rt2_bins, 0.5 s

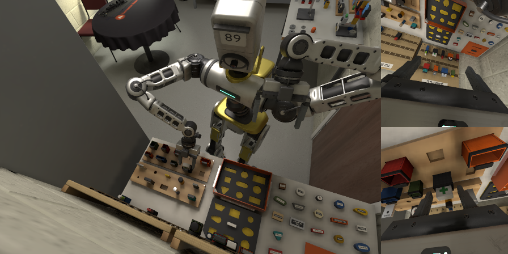R 390 -45 71, 47 16 -87, -32 95 0, 60. L 198 227 467, 49 21 -85, -40 92 0, 110. Base. Camera 565 285 969, -33 -43 -84, -64 76 -13

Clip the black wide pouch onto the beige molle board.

0 129 128 107 128 128 128 116 128 128 128 128 128 128 0 128 128 128
